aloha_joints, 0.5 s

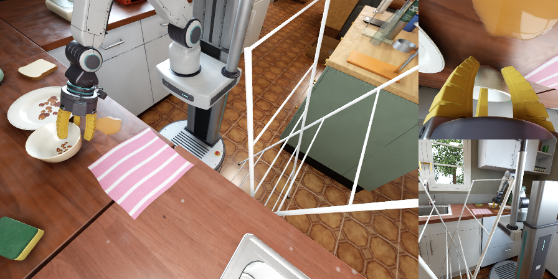R joints 0 36 112 2 -30, 578 0 946, 50 0 -87, -43 87 -25, 51. Torso joints 516. Camera 658 516 1458, -53 -29 -80, -59 80 11
[0.002, 0.636, 1.954, 0.030, -0.523, 0.50, 0.516]

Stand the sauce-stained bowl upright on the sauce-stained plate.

[0.002, 0.636, 1.950, 0.034, -0.524, 0.00, 0.516]
